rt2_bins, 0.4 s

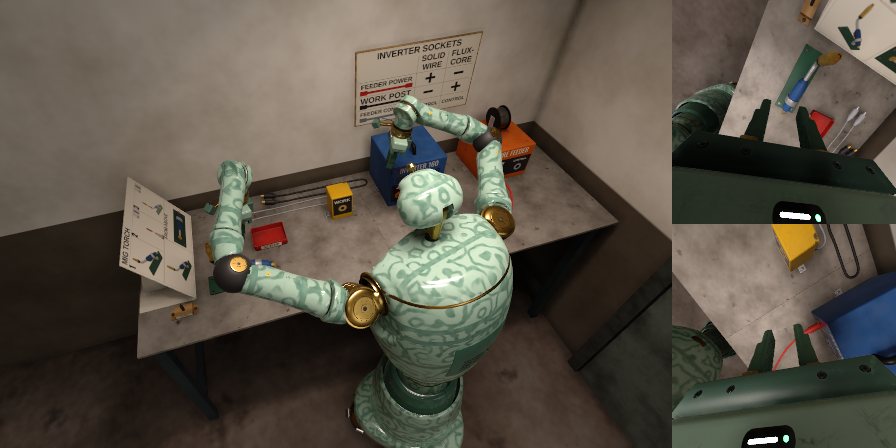R 501 -180 1129, 11 18 -98, 84 -55 -1, 28. L 500 395 1122, -1 18 -98, 100 -1 -1, 37. Base. Camera -339 540 2020, 58 -34 -74, -53 -85 -3

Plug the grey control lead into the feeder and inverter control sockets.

0 128 128 128 128 128 128 191 128 128 128 128 128 128 170 145 165 136
